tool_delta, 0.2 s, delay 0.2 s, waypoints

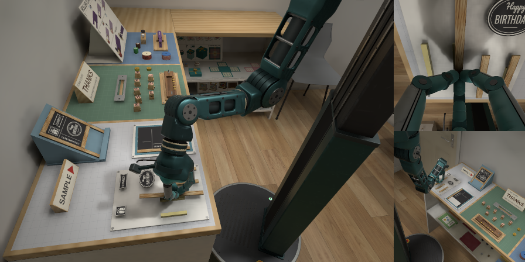R -15 566 363, 9 100 2, 36 -5 93, 1, tips 0 -10 153, 9 5 154, -6 3 151. Base. Camera 1456, 5 68 73, 100 -7 0

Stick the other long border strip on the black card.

R538563482500500500499t500504498i495497497m503499498 B500500500
